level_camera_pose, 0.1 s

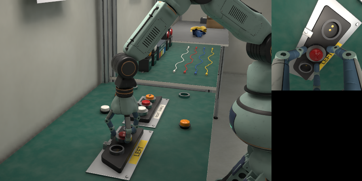R -32 513 951, 0 100 0, 96 0 -26, 62, tips 0 -39 146, 34 20 147, -34 19 146. Base. Camera 1368, 1 34 94, 100 -1 0
R492628488500600500596500474062t500500500i500500500m500500500 B500500500

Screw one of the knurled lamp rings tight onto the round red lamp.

R492629488500600500599500511063
